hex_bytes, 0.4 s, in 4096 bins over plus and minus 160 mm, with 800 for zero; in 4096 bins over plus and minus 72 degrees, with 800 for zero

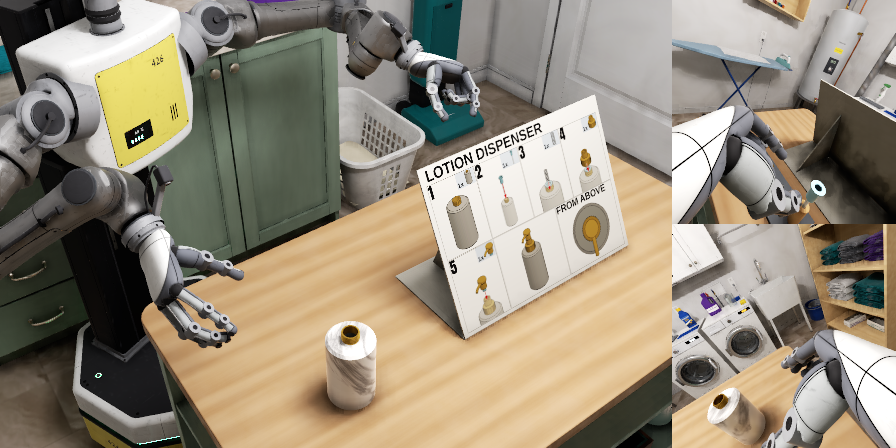R -169 722 718, 83 55 -1, -7 9 -99, 94, tips 10 -5 133, 24 105 137, 7 107 135, -11 108 131. L 231 723 1242, 19 59 -78, -97 0 -24, 27, tips 14 -21 134, 16 -80 135, 6 -47 80, -10 -44 72. Base. Camera 906, -1 63 78, 100 2 0

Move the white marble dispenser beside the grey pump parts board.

710840C217608237D41558008008008048148018008008008008008007527FF902800800800C548157B57FF80280D8018018018077F3800801800800800
